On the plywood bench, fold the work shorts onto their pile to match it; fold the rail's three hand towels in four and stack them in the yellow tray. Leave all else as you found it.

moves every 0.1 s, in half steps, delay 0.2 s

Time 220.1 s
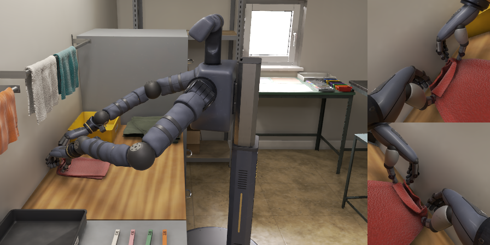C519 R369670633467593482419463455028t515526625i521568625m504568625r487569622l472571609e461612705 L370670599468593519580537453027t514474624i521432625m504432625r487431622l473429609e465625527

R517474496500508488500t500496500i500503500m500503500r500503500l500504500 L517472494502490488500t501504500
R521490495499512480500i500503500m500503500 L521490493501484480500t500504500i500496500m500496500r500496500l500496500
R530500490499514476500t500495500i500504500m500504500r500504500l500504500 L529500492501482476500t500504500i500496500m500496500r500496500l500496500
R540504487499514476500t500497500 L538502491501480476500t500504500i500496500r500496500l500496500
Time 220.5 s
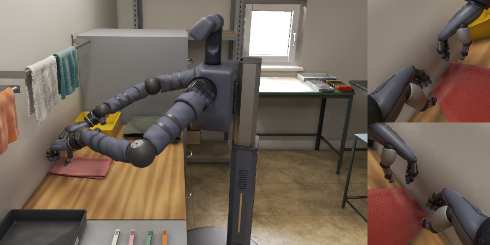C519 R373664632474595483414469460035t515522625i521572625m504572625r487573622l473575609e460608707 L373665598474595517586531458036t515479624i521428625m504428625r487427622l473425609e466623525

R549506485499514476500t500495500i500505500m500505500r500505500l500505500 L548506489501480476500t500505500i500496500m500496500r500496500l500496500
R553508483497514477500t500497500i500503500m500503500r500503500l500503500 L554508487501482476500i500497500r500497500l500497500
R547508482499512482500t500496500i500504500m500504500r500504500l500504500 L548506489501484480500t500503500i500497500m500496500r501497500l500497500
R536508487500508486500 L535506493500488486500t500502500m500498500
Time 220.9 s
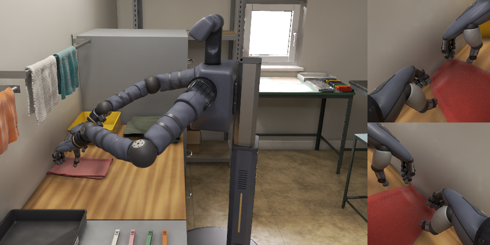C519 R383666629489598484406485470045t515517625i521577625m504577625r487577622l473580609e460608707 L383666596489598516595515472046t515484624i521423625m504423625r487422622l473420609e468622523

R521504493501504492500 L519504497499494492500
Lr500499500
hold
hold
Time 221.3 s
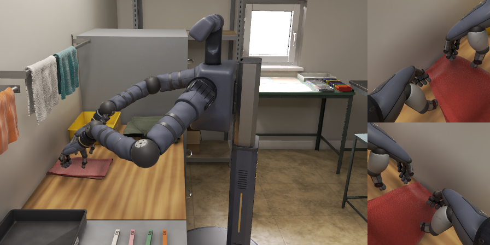C519 R388667627495599485404491474049t515515625i521579625m504579625r487580622l473582610e460608707 L389667594495599516597509477050t515485624i521421625m504421625r488421622l473418609e469621521

R500512502498500500500 L501512504
R499524504 L501524508502500500500
R499532508498500500500 L498532512
R497530508498500500500 L497530510502500500500
R497530506 L499530510
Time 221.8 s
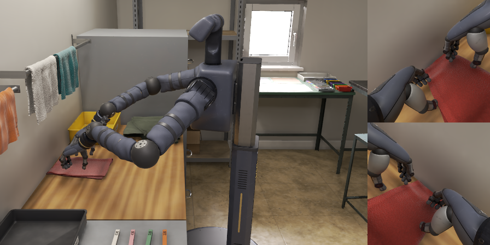C519 R388670628495599484404491474049t515515625i521579625m504579625r487580622l473582610e461611707 L389670596495599516597509477050t515486624i521421625m504421625r488420622l473418609e469623523

R499526504498500500500 L501528510
R502516502 L501516506
L500506502
R500500502t500499500
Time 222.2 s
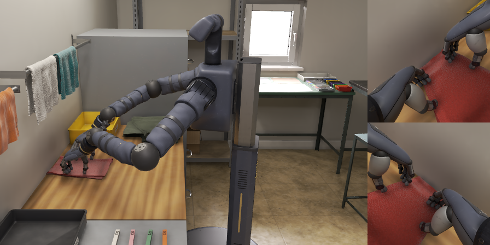C519 R388676629496598482404491474049t515515625i521579625m504579625r487580622l473582610e462614706 L388676598495598517597509477050t515485624i521421625m504421625r488420622l473418609e469626524

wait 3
R500502500
Rt499498500 L500504502
R500504500
R500504500 L500506502
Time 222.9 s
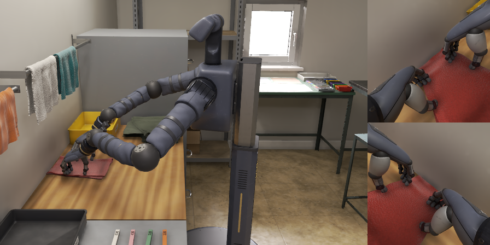C519 R388676629496598482404491474049t516515625i521579625m504579625r487580622l473582610e462614706 L388676598495598517597509477050t515486624i521421625m504421625r488420622l473418609e469626524

R500504500t499498499 Lt501500500
R500504500
R500506500 L500506500
hold
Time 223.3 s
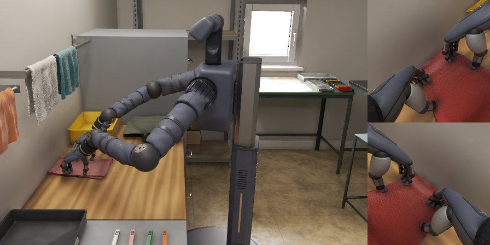C519 R388677629496598482404491474050t515515624i521579625m504579625r487580622l473582610e462614706 L388676598495598517597509477050t514486624i521421625m504421625r488420622l473418609e469626525

Rt500505501i500497500m500498500r500494500l500494500 L500508500t501494500i500502500m500501500r500506500l500506500
Rt501516499i500492499m500495499 Lt502483498i500508499m500504499
R498506500t501526495i500486498m500492498l500495500 Lt503473494i500514498m500507498
Rt501525494i500487498m500492498r500495500l500496500 Lt502474494i500514498m500508499r500504500l500503500
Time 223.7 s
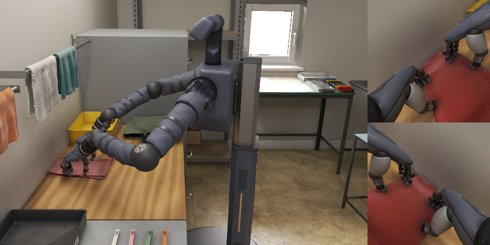C519 R388677629496598482404491474043t516519624i521576625m504577625r487576622l473577610e462614706 L388676598495598517597509477044t515481624i521424625m504422625r488424622l473423609e469626525

Rt500514496i500491498m500493499r500494500l500494500 Li499510498m500509499r500506500l500505500
R500502498t500501501i500497500m500495500r500493500l500493500 L500502500t500498500i500504500m500506500r500507500l500507500
Rt499495503m500496501r500493500l500493500 L502504500500500498500t499504502m500505500r500507500l500507500
R502504500t499493503i500501501 Lt499507503i500500501m500503501l500505500
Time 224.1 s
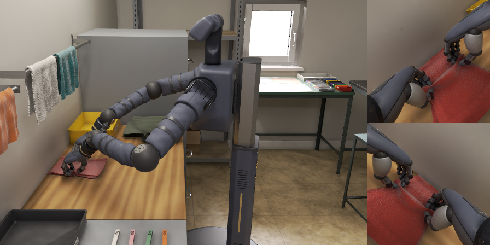C519 R387677629495598482404491474012t516540620i521564623m504570624r487570622l473571610e462615706 L388677598495598517597509477011t517459619i521436623m504430624r488431622l472429609e469627525

R500506500t499494502r500495500l500496500 L500506500t499507503i500499501r500504500l500504500
R500508500t499494502i500501501m500498500r500496500l500497500 L500506500500500500500t499506503
R502508500500500498500 L500508500t499505502r500503500l500503500
R502506500t499495502r500497499 Lt499505501m500501500r500503500
Rt500495501i500501500r500498499 Lt499506501i500499500r500501500l500501500
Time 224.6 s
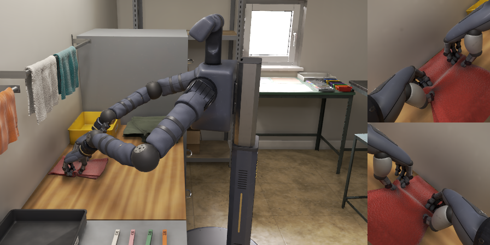C519 R387677629495598482404490474017t516534623i521565625m504567624r487565622l473565610e462615706 L388677598495598517597509477016t516465622i521435625m504433625r488436622l472435609e469627525

R500508500t500493501i500503501m500502501r500502500l500504500 Lt499509502i500497501m500498501r500497500l500496500
Rt499490501i500506501m500505501r500507500l500509500 Lt499511502i500494501m500496501r500492500l500491500
Rt499490501i500506500r500509500l500509500 Lt499512502i500494501m500495501r500491500l500490500
Rt499490501i500504500m500505501r500508500 Lt499512501i500494500m500495500r500492500
